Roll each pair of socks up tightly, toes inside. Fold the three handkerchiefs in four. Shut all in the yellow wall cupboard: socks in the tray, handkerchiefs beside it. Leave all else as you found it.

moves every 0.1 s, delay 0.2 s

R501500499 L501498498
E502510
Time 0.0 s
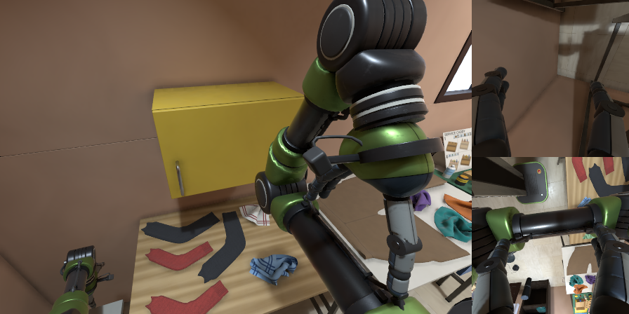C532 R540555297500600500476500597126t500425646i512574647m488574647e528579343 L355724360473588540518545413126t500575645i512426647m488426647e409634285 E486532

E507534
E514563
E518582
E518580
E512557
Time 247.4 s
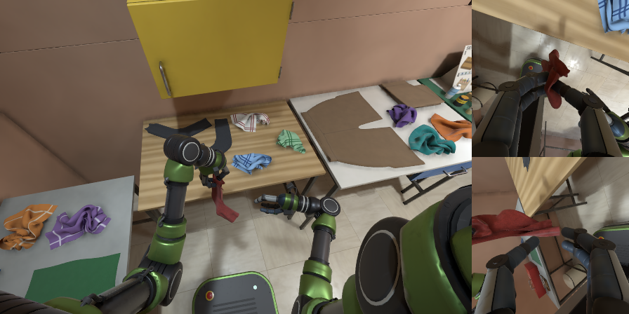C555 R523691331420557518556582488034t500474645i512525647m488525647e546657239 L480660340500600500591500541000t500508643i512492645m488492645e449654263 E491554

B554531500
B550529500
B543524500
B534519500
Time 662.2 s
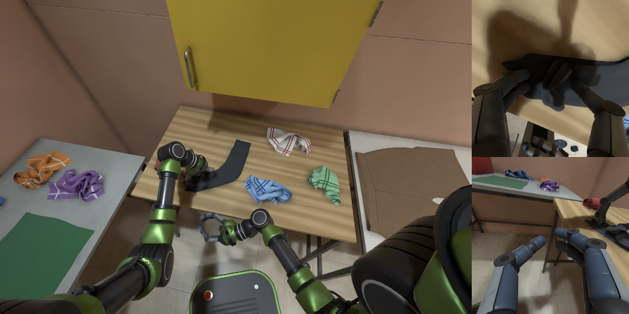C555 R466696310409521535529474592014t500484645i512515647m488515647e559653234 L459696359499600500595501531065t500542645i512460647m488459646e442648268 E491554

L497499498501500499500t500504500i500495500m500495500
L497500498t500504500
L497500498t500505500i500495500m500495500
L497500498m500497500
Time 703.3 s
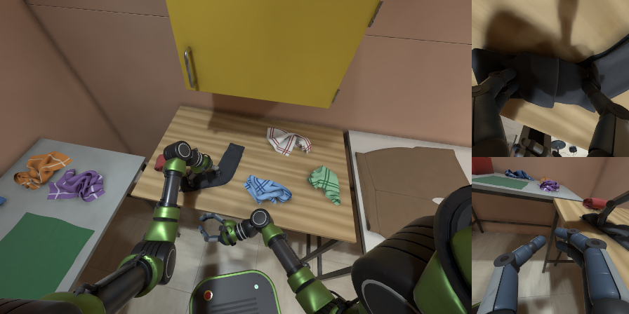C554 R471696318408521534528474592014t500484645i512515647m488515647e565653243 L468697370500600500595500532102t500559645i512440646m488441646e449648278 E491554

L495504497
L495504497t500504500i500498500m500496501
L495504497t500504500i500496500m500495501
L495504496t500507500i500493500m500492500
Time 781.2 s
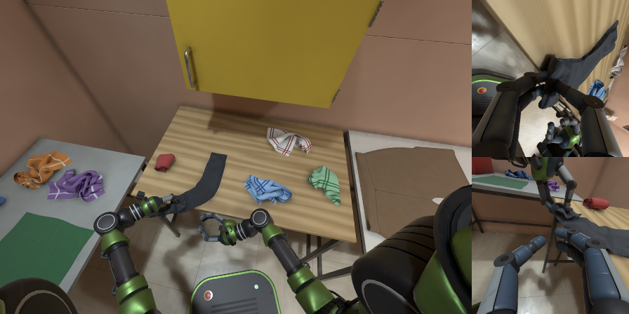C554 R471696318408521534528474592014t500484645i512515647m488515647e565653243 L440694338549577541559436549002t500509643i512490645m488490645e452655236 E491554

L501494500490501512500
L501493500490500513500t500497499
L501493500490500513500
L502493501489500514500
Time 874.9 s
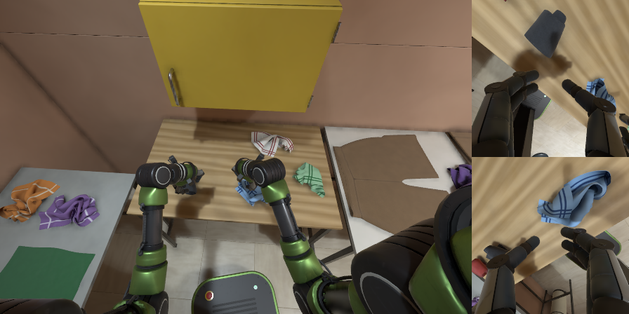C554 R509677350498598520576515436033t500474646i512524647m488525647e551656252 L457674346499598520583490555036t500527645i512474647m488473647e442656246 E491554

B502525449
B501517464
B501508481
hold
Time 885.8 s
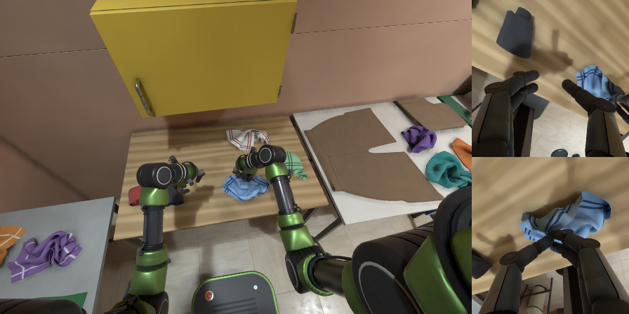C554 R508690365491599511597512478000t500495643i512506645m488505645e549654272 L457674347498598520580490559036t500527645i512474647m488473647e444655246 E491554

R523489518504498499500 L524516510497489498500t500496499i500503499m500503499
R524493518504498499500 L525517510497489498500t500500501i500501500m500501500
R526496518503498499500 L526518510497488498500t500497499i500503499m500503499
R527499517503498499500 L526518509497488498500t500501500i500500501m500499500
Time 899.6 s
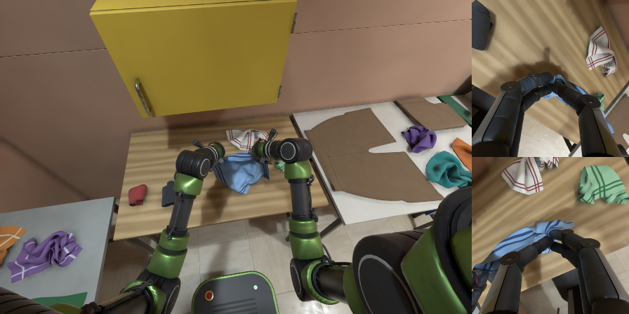C554 R523661370495591542595518473000t500495643i512506645m488505645e551655267 L479662366496592539565473571000t500504642i512494645m488497644e449654257 E491554

R488475488507503502500 L486474484508503503500
R488475488507503502500 L487475485507503502500
R488476489507503502500 L487476486507503502500
R488477489506503503500 L488477487507503502500
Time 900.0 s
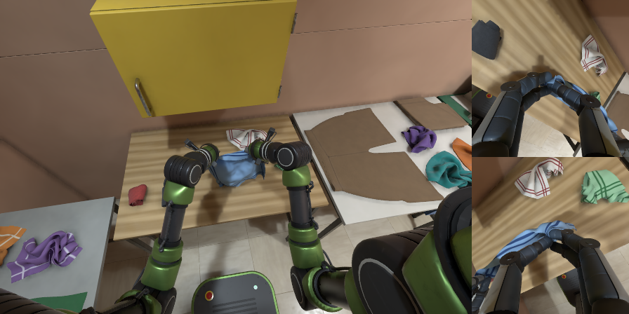C554 R517657360494587549593523471000t500495643i512506645m488505645e550659256 L473657354495588548569468565000t500504642i512494645m488497644e445659245 E491554

R489478490506503502500 L488478487507503502500
R490480491505502502500 L489480488506502502500
R491482492505502502500 L490482489505502502500
R494487494 L494488492
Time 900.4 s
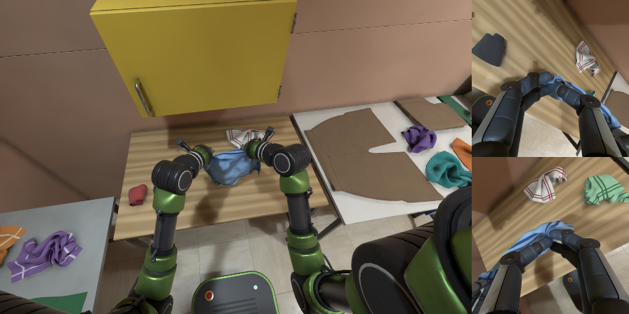C554 R514649357494583556591527469000t500495643i512506645m488505645e550659253 L469650350495583555572465560000t500504642i512494645m488497644e444659240 E491554

hold
hold
hold
hold
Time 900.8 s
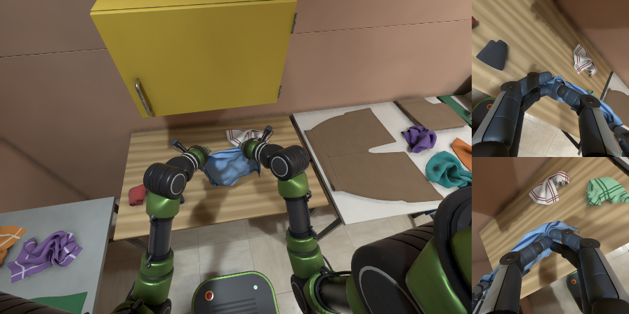C554 R512645355494581559590530469000t500495643i512506645m488505644e550659253 L467646348494581558573464558000t500504642i512494645m488497644e443659238 E491554

hold
hold
hold
hold
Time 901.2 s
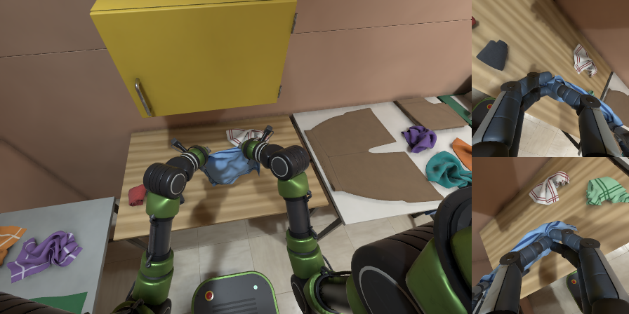C554 R512645355494581559590530469000t500495643i512506645m488505644e550659252 L467646348494581558573464558000t500504642i512494645m488497644e443659238 E491554

hold
hold
hold
hold
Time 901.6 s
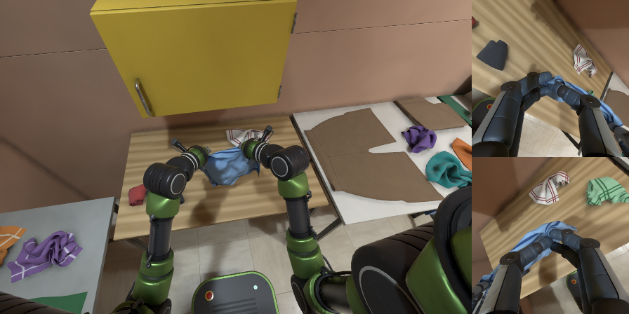C554 R512645355494581559590530469000t500495643i512506645m488505644e550659253 L467646348494581558573464558000t500504642i512494645m488497644e443659238 E491554

hold
hold
hold
hold
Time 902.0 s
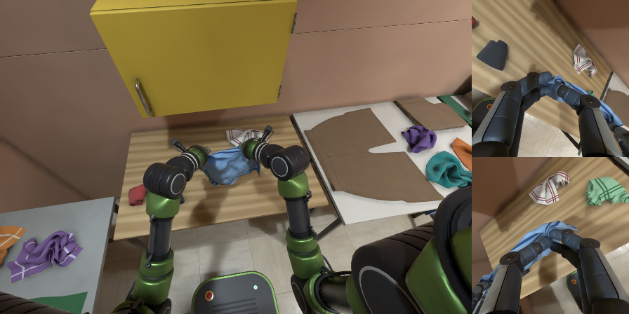C554 R512645355494581559590530469000t500495643i512506645m488505644e550659253 L467646348494581558573464558000t500504642i512494645m488497644e443659238 E491554

hold
hold
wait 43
R500502491498500499500 L499502492498500500500
R499505484495500499500 L498505486496501500500
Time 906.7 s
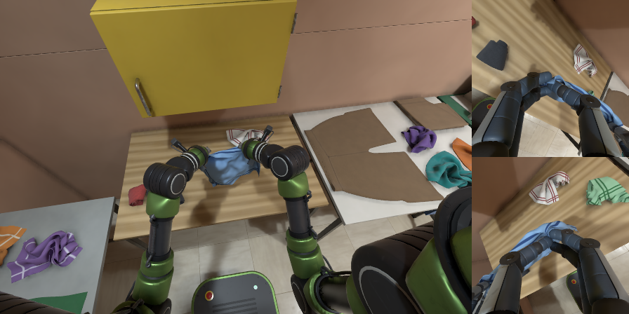C554 R512645355494581559590530469000t500495643i512506645m488505644e550659253 L467646348494581558573464558000t500504642i512494645m488497644e443659238 E491554

R499508477493500499500 L497508480494501500500
R498509476492500499500 L496509479492501500500
R498510477492500499500 L496510480491501500500
R498511479491500499500 L496511483491501500500
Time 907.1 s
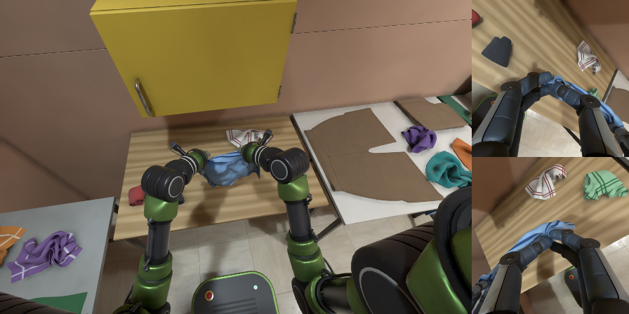C554 R511647350494584554591527467000t500495643i512506645m488505644e550659251 L466648344495584554574467559000t500504642i512494645m488497644e443659236 E491554

R498513482490500499500 L496513486490501500500
R497514486490500499500 L495513489490501500500
R496515490491500499500 L495514492491501500500
R496515495492500499500 L495515496492502500500
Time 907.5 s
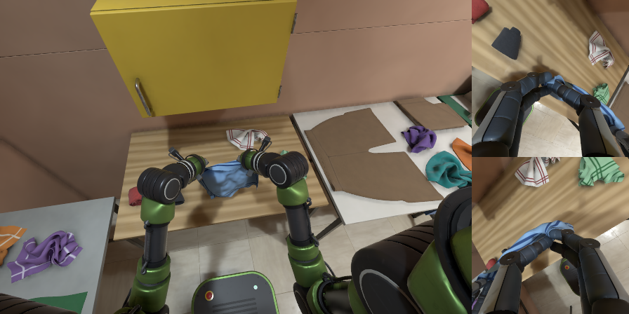C554 R511651344495589545591523465000t500495643i512506645m488505644e551659249 L465652339495589545574473561000t500504642i512494645m488497644e442659235 E491554

R495516501 L494517501
R495518507497500500500 L494518507497503500500
R494520514 L493520514499503501500
R494520519 L493520519500503501500
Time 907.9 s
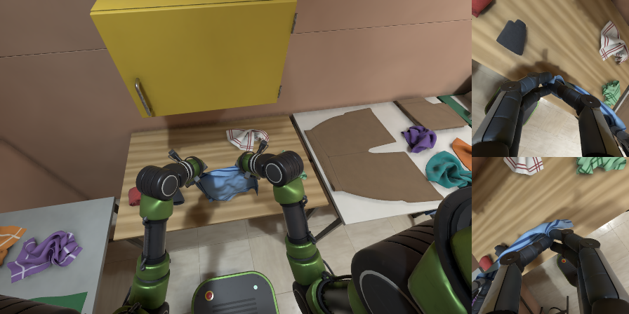C554 R509657342496592538591519463000t500495643i512506645m488505644e551659249 L463657338496593538576478562000t500504642i512494645m488497644e442659236 E491554

R494521523 L493521523500503502500
R494521525 L493521525500503501500
R495520525 L494521525500503501500
R495519524501500500500 L495520524501503501500
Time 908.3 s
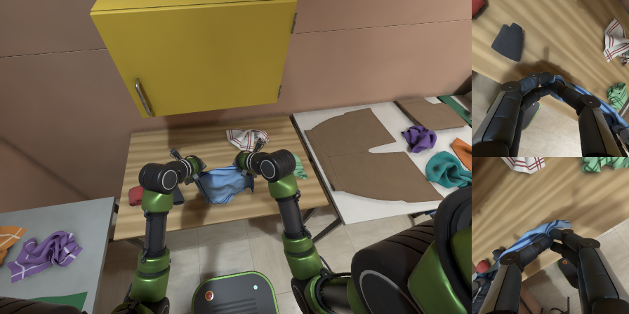C554 R507664349496593537591518463000t500495643i512506645m488505644e550659252 L461664344496593537578480559000t500504642i512494645m488497644e442659238 E491554

R495518523 L495519523
R495518523502500500500 L495518523502502501500
R496518523 L496518523501502501500
R496518524502500501500 L496518524501503501500
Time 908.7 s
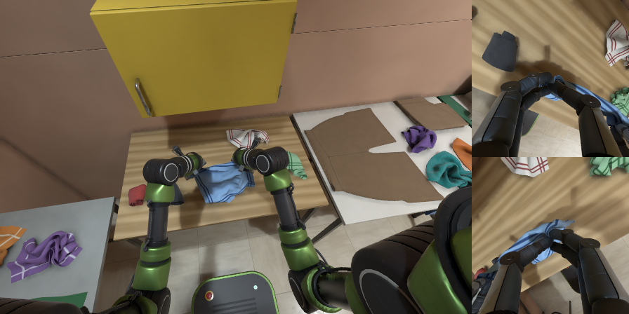C554 R507666364496593537591519464000t500495643i512506645m488505644e551655263 L460667359496593537580480557000t500504642i512494645m488497644e444655249 E491554

R496517525 L496517524501503501500
R496517525 L496517524502502501500
R496516525502500500500 L496516524502502502500
R496516524 L496516524502502501500
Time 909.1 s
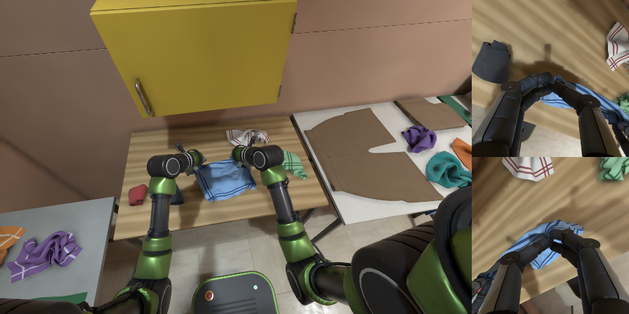C554 R504677366496592539591520463000t500495643i512506645m488505644e548659260 L458677361496592538582481554000t500504642i512494645m488497644e442658248 E491554

R497516524502500500500 L497516524502502501500
R497516523502500500500 L497516523502502501500
R498515523503500500500 L498516523502502501500
R497515522 L498515523502502501500
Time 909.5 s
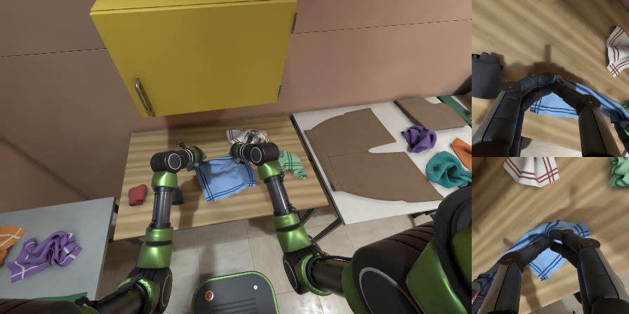C554 R504678381496592540591520464000t500495643i512506645m488505644e548654272 L457679375496592540583481553000t500504642i512494645m488497644e444653259 E491554

R498514522503500501500 L498514522502501501500
R498514522 L497514521502501501500
R498514521502500500500 L497513521503501501500
R498512520502500500500 L498513520
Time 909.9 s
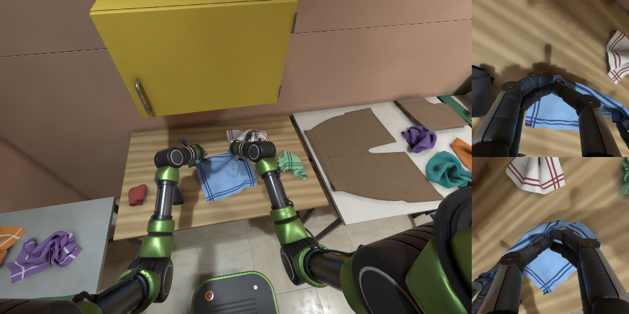C554 R503683388495590542591521465000t500495643i512506645m488505644e546653277 L457684383495591542584481551000t500504642i512494645m488497644e444652265 E491554

R498512519502500500500 L498512519502501501500
R498511518503500500500 L498512518502502501500
R498511517 L498511517
R498510517 L498510517502501500500
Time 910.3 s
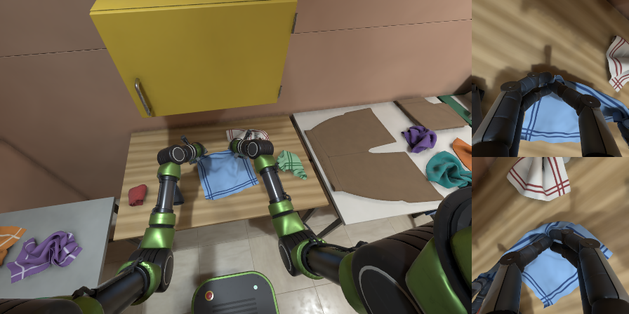C554 R502688395495590544591522465000t500495643i512506645m488505644e545652282 L456689390495590544585481549000t500504642i512494645m488497644e444650270 E491554

R498509516502500501500 L499509515502501500500
R499508514 L499508514502501501500
R499505509 L499506509
R500502504501500500500
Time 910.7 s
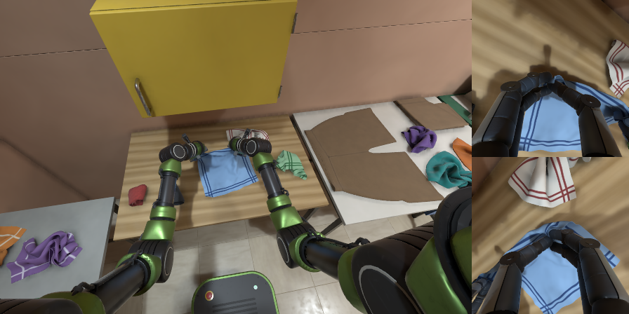C554 R501692401495589546591523466000t500495643i512506645m488505644e544650286 L455693396495589545586480548000t500504642i512494645m488497644e444648275 E491554

hold
hold
hold
hold
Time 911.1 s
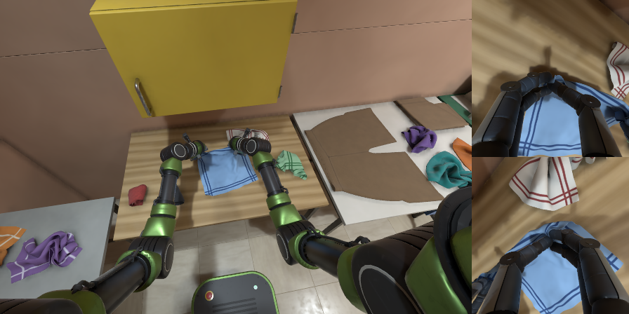C554 R501693403495588547591524466000t500495643i512506645m488505644e544649288 L455694398495589546586481547000t500504642i512494645m488497644e444647277 E491554

hold
L501499499
hold
L501499499
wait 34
R501499499499499500500 L502499495501499501500
R501498499499498500500 L504498492
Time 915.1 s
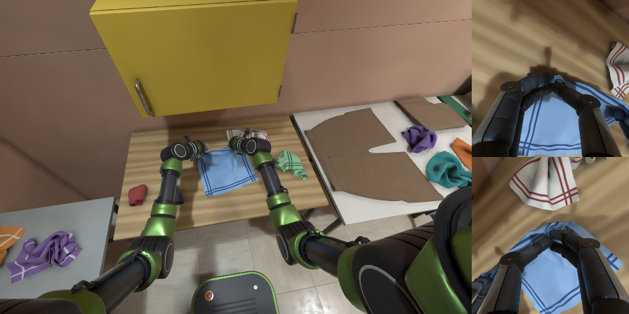C554 R501693403495588547591524466000t500495643i512506645m488505644e544649288 L455694398495589546586481547000t500504642i512494645m488497644e444647277 E491554

R502498499498497500500 L506498488502498502500
R503497499497496501500 L506498486502498503500
R504498498497496501500 L506499484502498504500
R504498498497495501500 L507499483502498504500
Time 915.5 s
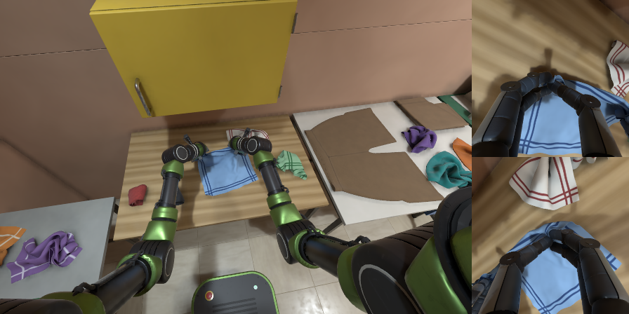C554 R502693403494589545592523468000t500495643i512506645m488505644e544649288 L456693396493588547586481548000t500504642i512494645m488497644e444648274 E491554

R504499496497495501500 L508499483503498504500
R505498496496495501500 L508499482503497504500
R505499495496495501500 L508499481503497504500
R506499495496495500500 L508499481503497504500
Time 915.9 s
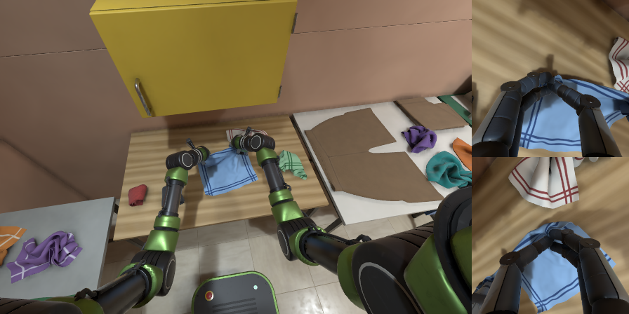C554 R503692402490590541593523472000t500495643i512506645m488505644e545649290 L458693390488586549585484550000t500504642i512494645m488497644e445651268 E491554

R506499494495494500500 L508500481503497504500
R507499493495494499500 L508500481504498504500
R507500490495493498500 L508501480505498503500
R508502487495492496500 L509503479506498503500
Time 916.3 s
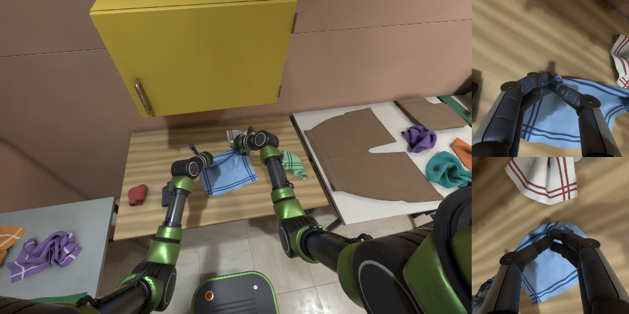C554 R505692401487592536595522477000t500495643i512506645m488505644e545648291 L461693385482584552584486552000t500504642i512494645m488497644e446653261 E491554

R508503483494492495500 L509504480507498502500
R509505481494492495500 L509506480507499502500
R509506480494492495500 L508507481507499501500
R508507480495492495500 L508508481507499501500
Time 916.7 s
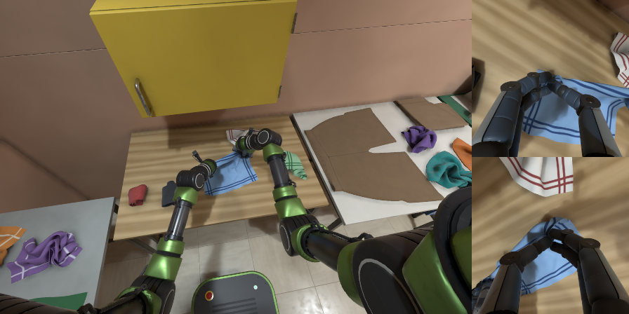C554 R507693397488595529597517484000t500495643i512506645m488505644e546648292 L464694378478579557584485553000t500504642i512494645m488497644e446654253 E491554

R508506482495493496500 L507508482507499501500
R507507483495493496500 L507508482506499501500
R507507485495493497500 L506508483506499501500
R506508485495493497500 L506508484506499501500
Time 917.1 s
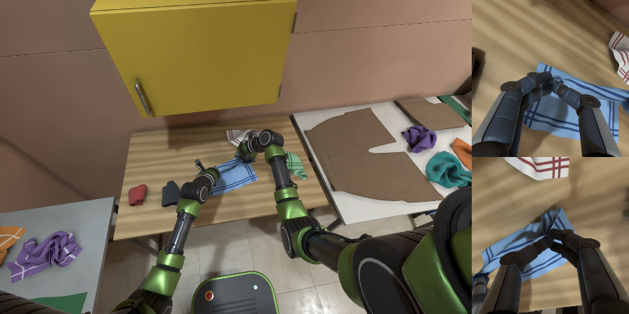C554 R510696390491597523599511491000t500495643i512506645m488505644e547648291 L466697373477575562583482553000t500504642i512494645m488497644e445655245 E491554

R505508486495494497500 L505508485506499501500
R504507487495495497500 L505508486505499500500
R503507489496495497500 L504508487504499500500
R503506490497496498500 L504507489504499500500
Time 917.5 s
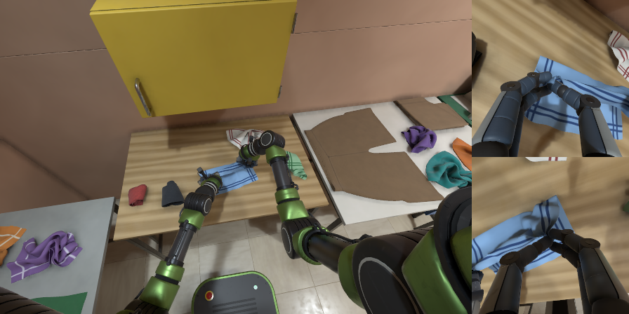C554 R512698386493598517600507498000t500495643i512506645m488505644e547649291 L468700368475570567583480552000t500504642i512494645m488497644e444655239 E491554

R502504493498497498500
L502502496
hold
hold
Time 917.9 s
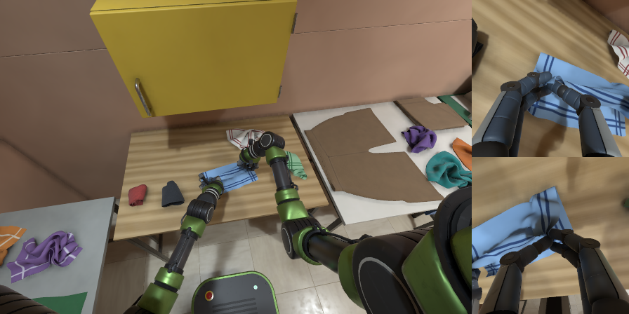C554 R513700383495599513600505503000t500495643i512506645m488505644e547649291 L469702365474568569582478552000t500504642i512494645m488497644e443655236 E491554

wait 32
R501501497500499500500 L500501496501500500500
R502503495499499500500 L501502494
R503504492498499499500 L502504491501500501500
R503505491498498499500 L503505490502500501500
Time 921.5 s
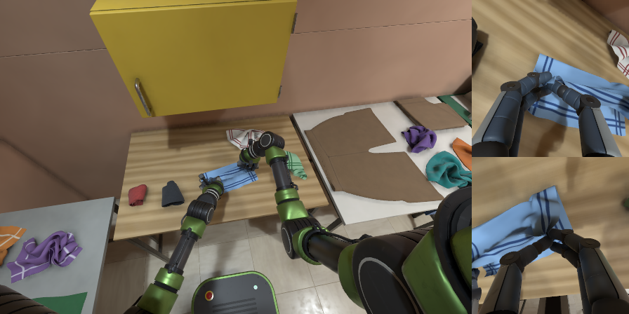C554 R513701383495599513600504503000t500495643i512506645m488505644e547649291 L469702365474567569582477552000t500504642i512494645m488497644e443655235 E491554

R503506490498498499500 L504506490
R503507491497498499500 L504506490502500501500
R503508491497498499500 L503507490
R503509492 L503507491
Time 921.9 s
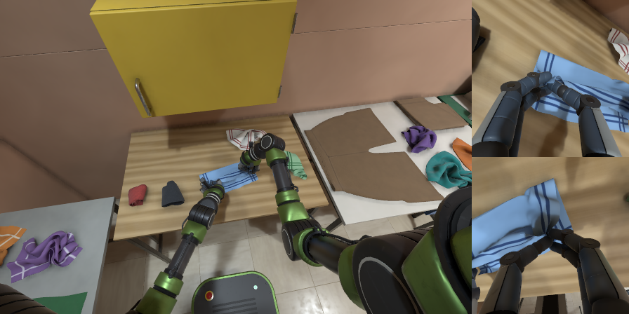C554 R514703380496599510600504505000t500495643i512506645m488505644e548649290 L470704362474566571582477552000t500504642i512494645m488497644e442655233 E491554

R503509492498498499500 L502507492501500500500
R503509493 L502506492
R502508494499499499500 L502505493
R502508495 L502505494
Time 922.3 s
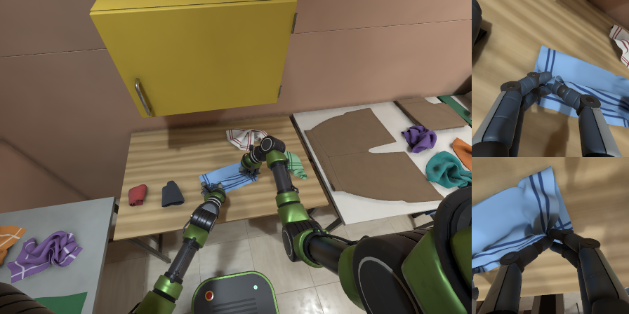C554 R515706377497600508600503507000t500495643i512506645m488505644e548649289 L471706359473565571582477552000t500504642i512494645m488497644e441655232 E491554

hold
hold
hold
R500500499
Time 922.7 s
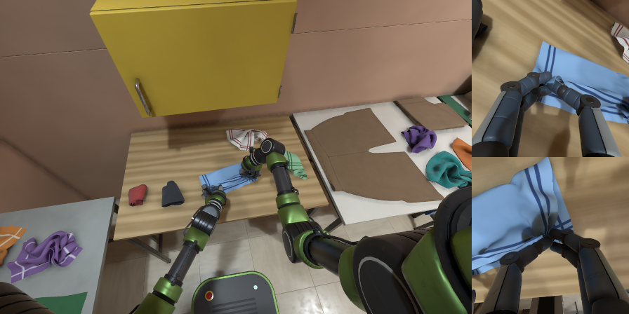C554 R515712369497600507600502507000t500495643i512506645m488505644e546654281 L471712351474564572583477551000t500504642i512494645m488497644e438659225 E491554

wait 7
R501499498 L500500498
Rt500507497i500493497m500495498 L499500497t500494498i500507497m500503499
R502500497t500501500i500499499m500501500 L499500496t500501501i500501500m500498501
R502500497t500492502i500506501m500507502 L499500495t500509503i500494501m500491502
R503500496t500489503i500508501m500509502 L500499495t500512503i500492501m500489502
